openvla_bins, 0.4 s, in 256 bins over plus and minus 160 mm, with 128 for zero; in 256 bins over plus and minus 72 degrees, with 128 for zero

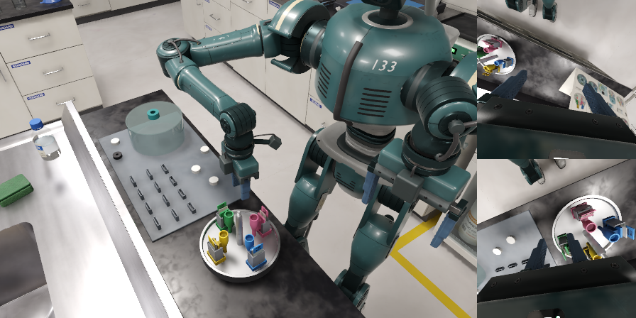R 5 72 917, 3 74 67, 42 60 -68, 41. L 261 92 590, 3 74 67, 68 48 -55, 110. Base. Camera 797, -3 -74 -67

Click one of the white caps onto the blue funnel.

70 84 178 129 147 144 95 128 128 128 128 128 128 255 128 128 128
